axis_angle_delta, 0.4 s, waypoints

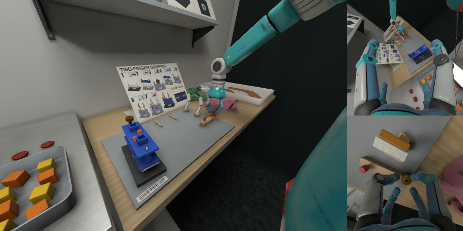R 413 -585 921, 0 2 -100, -31 -95 -1, 34, tips 0 -24 123, 24 0 123, 0 24 123, -24 0 123. L 419 93 1265, 1 -89 -46, -100 -1 0, 126, tips 0 73 123, 73 0 123, 0 -73 123, -73 0 123. Base. Head -42 28. Camera 144 -61 1181, 66 -59 -47, -67 -74 0

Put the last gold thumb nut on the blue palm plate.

right position: -0.1 -0.5 -1.4; gripper: 3.4; thumb: 0.0 0.0 0.0; index: 0.1 0.0 0.0; middle: 0.0 0.0 0.0; ring: 0.0 0.0 0.0
left position: 0.0 0.0 0.0
base: 0.0 0.0 0.0
